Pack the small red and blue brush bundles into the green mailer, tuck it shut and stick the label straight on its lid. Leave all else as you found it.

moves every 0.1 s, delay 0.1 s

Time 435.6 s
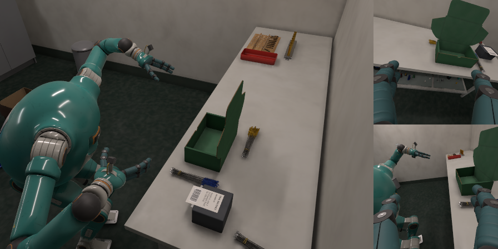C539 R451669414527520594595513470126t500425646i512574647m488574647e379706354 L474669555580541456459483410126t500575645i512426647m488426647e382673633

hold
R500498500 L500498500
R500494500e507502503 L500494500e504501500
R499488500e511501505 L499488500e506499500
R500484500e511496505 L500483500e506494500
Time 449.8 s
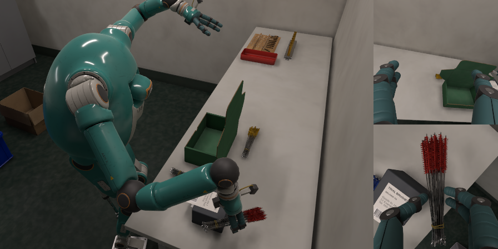C539 R528693376516598511537504407029t500477645i512522646m488525647e455674377 L530618558580541457460483410126t500575645i512426647m488426647e440626636

R456495538502482502500e459488473
R458496540502484502500e463480473
R460496544502486502500e468472474
R464496546502487501500e477466476
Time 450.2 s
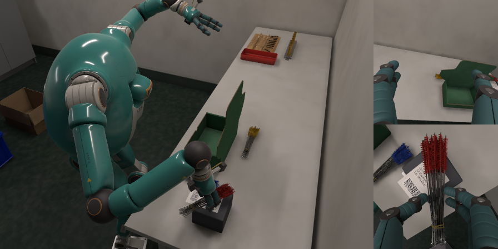C539 R509691394511598516559506420029t500477645i512522646m488525647e439666366 L530618558580541457460483410126t500575645i512426647m488426647e440626636

R469496550501487501500e489460478
R475497553501488501500e503460484
R484495556501489501500e521477496
R492495557501490500500t500527488m500474490
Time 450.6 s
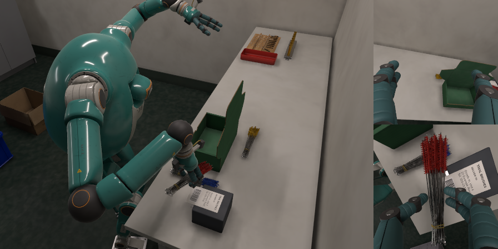C539 R498689417507598517573507432029t500477645i512522646m488525647e440651360 L530618558580541457460483410126t500575645i512426647m488426647e439626636

R502495558501491499500e548509518
R510495557501491499500e556504523
R517496556500492499500e559502529
R521496554500492498500e556498533
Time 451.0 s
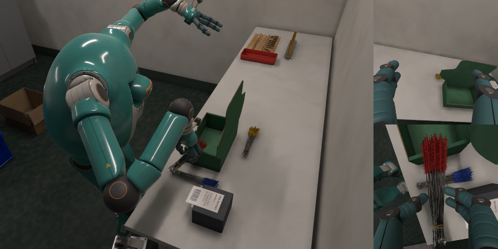C539 R503687445505598518583506444029t500477645i512522646m488525647e463654370 L530618558580541457460483410126t500575645i512426647m488426647e440626636

R525496553500492498500e553496537
R528498550500493498500e548492538
R531499549500494498500e542494542
R533500548500494497500e536498545
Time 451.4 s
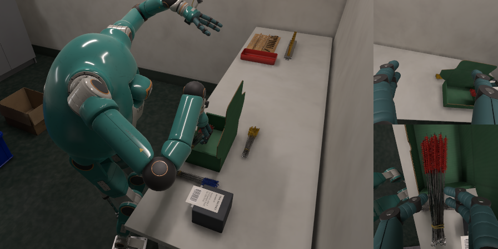C539 R516686466506598518588503453029t500477645i512522646m488525647e485651387 L530618558580541457460483410126t500575645i512426647m488426647e440626636

R532502544500495497500e529500543
R530505539500495498500e523500539
R524508529500496498500
R516510518
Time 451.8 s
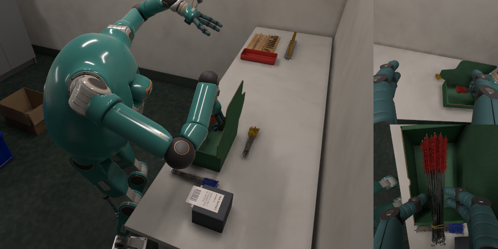C539 R526689481507598517591501459029t500477645i512522646m488525647e495651404 L530618558580541457460483410126t500575645i512426647m488426647e440626636

R508507509
hold
hold
hold
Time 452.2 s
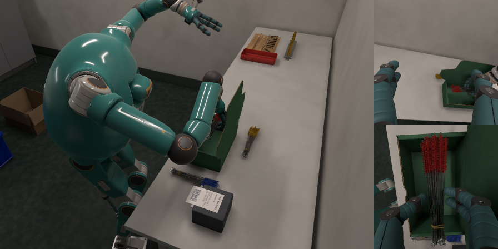C539 R528691483508598518591500459029t500477645i512522646m488525647e496652407 L530618558580541457460483410126t500575645i512426647m488426647e440626636

hold
R500514500
R499529500
R499537500
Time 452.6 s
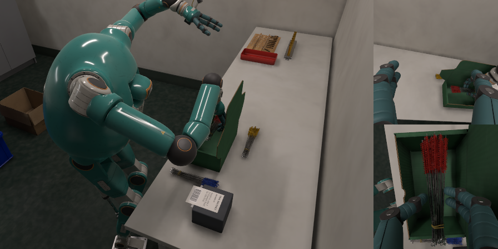C539 R528699483508598518591500459029t500477645i512522646m488525647e495655406 L530618558580541457460483410126t500575645i512426647m488426647e440626636

R499539500
R499540500
R499539501
R500531501
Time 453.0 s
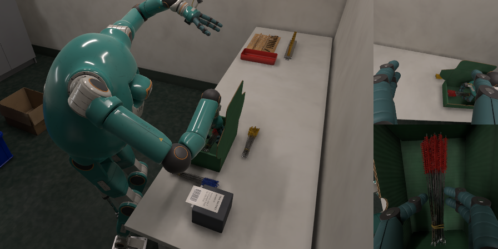C539 R528714483508598518591500459029t500477645i512522646m488525647e490663407 L530618558580541457460483410126t500575645i512426647m488426647e440626636

R499523500500499500500
R500512500
hold
hold
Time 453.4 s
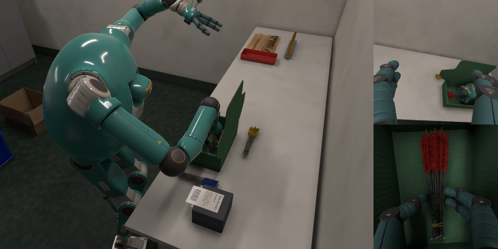C539 R528719483509598518591499460030t500477645i512522645m488525647e489665407 L529618558580541457460483410126t500575645i512426647m488426647e440626636

hold
R499503499t500521492i500486496m500480492
R499498499t500507498i500495499m500493498
R499486500t500499500i500501500m500501500
